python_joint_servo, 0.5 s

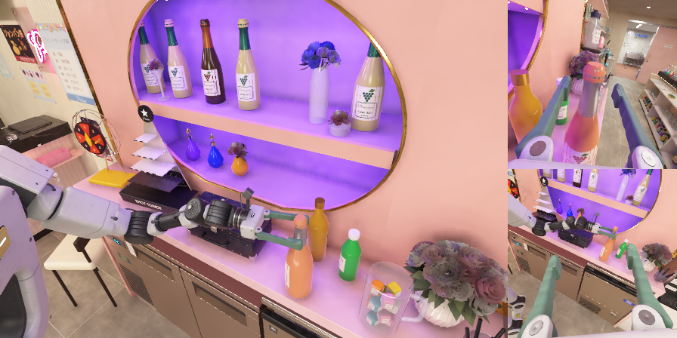R joints 21 69 32 123 -59 38 -120, 421 -331 413, 40 89 -21, 87 -31 38, 124. L joints 52 11 -26 87 -18 -24 -147, 789 62 260, 85 -52 -2, -52 -85 0, 80. Torso joints 572. Camera 583 -468 843, 14 83 -55, 98 -21 -7
right.servo_j([0.364, 1.196, 0.563, 2.150, -1.036, 0.657, -2.086])
right.gripper.move(0.124)
left.servo_j([0.909, 0.198, -0.447, 1.523, -0.319, -0.420, -2.563])
left.gripper.move(0.080)
torso.move(0.572)

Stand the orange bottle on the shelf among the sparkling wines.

left.servo_j([0.909, 0.198, -0.447, 1.523, -0.319, -0.420, -2.562])
left.gripper.move(0.015)
